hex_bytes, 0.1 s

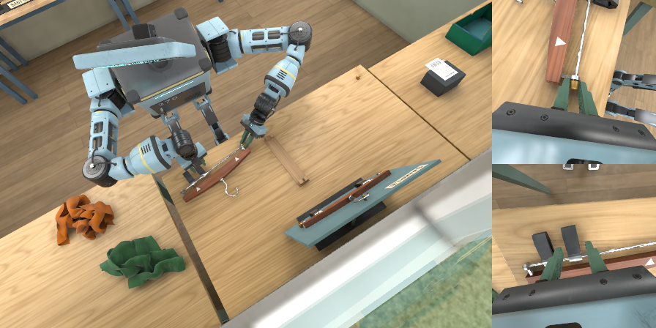R -327 1034 496, 0 100 0, 77 0 64, 41. L -133 1058 611, -50 77 -40, -63 0 78, 17. Base. Camera 1074, -11 90 43, 99 12 0

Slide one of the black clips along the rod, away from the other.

80F7EB828800800800A0F800800800800800800E7E800800800
